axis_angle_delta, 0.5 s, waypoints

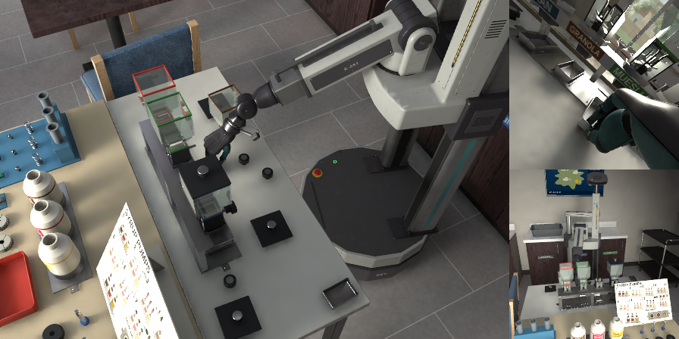R 656 104 39, 7 4 -100, 92 38 8, 0, tips 16 40 122, 24 54 121, 6 52 122, -8 29 64, -17 31 57. Base. Camera 682 1101 1322, -9 -59 -80, -99 16 -1

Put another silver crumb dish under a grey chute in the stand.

position: -0.1 0.0 -0.9; rotation: 0.43 0.64 0.64 1.1; thumb: 0.2 2.0 -0.9; index: -0.1 -0.7 -0.2; middle: 0.0 -0.9 -0.4; ring: 0.0 0.0 -0.1; little: 0.1 0.0 0.1
base: 0.0 0.0 0.0
